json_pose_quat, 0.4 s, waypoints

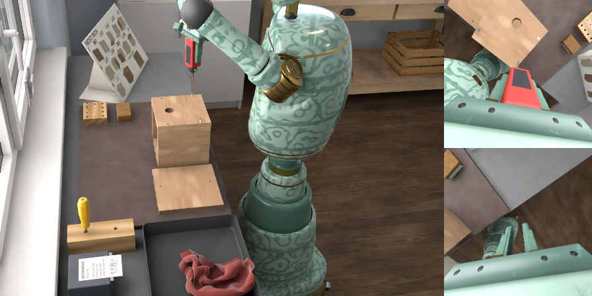R 425 -341 286, 2 2 -100, 0 -100 -2, 20. L 367 -6 362, 0 1 -100, 76 -65 0, 42. Base. Camera 33 1634 1215, 10 -80 -59, -98 -17 6
{"right": {"position": [0.425, -0.341, 0.286], "rotation": [0.008, -1.000, 0.000, -0.012], "gripper": 0.020}, "left": {"position": [0.367, -0.006, 0.362], "rotation": [0.003, -0.909, -0.417, -0.004], "gripper": 0.042}, "base": [0.000, 0.000, 0.000]}

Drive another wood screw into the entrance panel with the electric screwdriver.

{"left": {"position": [0.368, -0.006, 0.352], "rotation": [0.002, -0.909, -0.416, -0.004], "gripper": 0.032}}
